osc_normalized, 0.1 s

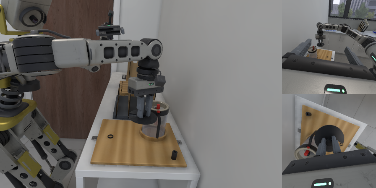R 543 -268 149, 2 -4 -100, -85 -53 0, 20. L 384 112 379, 17 -98 -7, -98 -15 -16, 110. Base. Camera 475 -791 411, 9 93 -35, 99 -6 10

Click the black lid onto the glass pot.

[0.010, 0.012, 0.027, 0.000, 0.001, 0.113, 0.80, 0.000, 0.000, 0.000, 0.000, 0.000, 0.000, -1.00, 0.000, 0.000, 0.000]
